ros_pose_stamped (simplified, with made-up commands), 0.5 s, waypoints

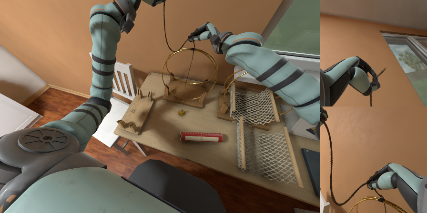R 612 121 1132, 12 86 -50, 88 13 45, 0, tips 12 38 105, 20 41 105, 3 39 105. L 541 192 1284, 64 -74 -22, -40 -7 -92, 0, tips 15 -33 91, 16 -43 92, 5 -38 53. Base. Head 24 49. Camera 131 33 1354, 50 27 -82, 40 -91 -5
right_pose: {position: {x: 0.6124, y: 0.1206, z: 1.1323}, orientation: {x: -0.476, y: -0.723, z: -0.454, w: 0.212}}
right_gripper: {position: 0.0000}
right_thumb: {thumb_x: 0.0125, thumb_y: 0.0379, thumb_z: 0.1051}
right_index: {index_x: 0.0195, index_y: 0.0409, index_z: 0.1050}
right_middle: {middle_x: 0.0033, middle_y: 0.0391, middle_z: 0.1051}
left_pose: {position: {x: 0.5410, y: 0.1917, z: 1.2841}, orientation: {x: -0.398, y: 0.672, z: -0.615, w: 0.112}}
left_gripper: {position: 0.0000}
left_thumb: {thumb_x: 0.0146, thumb_y: -0.0327, thumb_z: 0.0910}
left_index: {index_x: 0.0159, index_y: -0.0429, index_z: 0.0920}
left_middle: {middle_x: 0.0055, middle_y: -0.0376, middle_z: 0.0531}
base: {forward: 0.0000, left: 0.0000, turn_left: 0.000}
head: {pan: 0.416, tilt: 0.851}

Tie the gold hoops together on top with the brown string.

right_pose: {position: {x: 0.5810, y: 0.1174, z: 1.1152}, orientation: {x: -0.410, y: -0.825, z: -0.373, w: 0.103}}
right_gripper: {position: 0.0001}
right_thumb: {thumb_x: 0.0138, thumb_y: 0.0482, thumb_z: 0.1016}
right_index: {index_x: 0.0172, index_y: 0.0336, index_z: 0.1020}
right_middle: {middle_x: 0.0036, middle_y: 0.0362, middle_z: 0.1037}
left_pose: {position: {x: 0.5374, y: 0.2167, z: 1.1828}, orientation: {x: -0.425, y: 0.701, z: -0.570, w: 0.047}}
left_gripper: {position: 0.0001}
left_thumb: {thumb_x: 0.0156, thumb_y: -0.0403, thumb_z: 0.0867}
left_index: {index_x: 0.0175, index_y: -0.0358, index_z: 0.0877}
left_middle: {middle_x: 0.0054, middle_y: -0.0377, middle_z: 0.0530}
base: {forward: 0.0000, left: 0.0001, turn_left: 0.000}
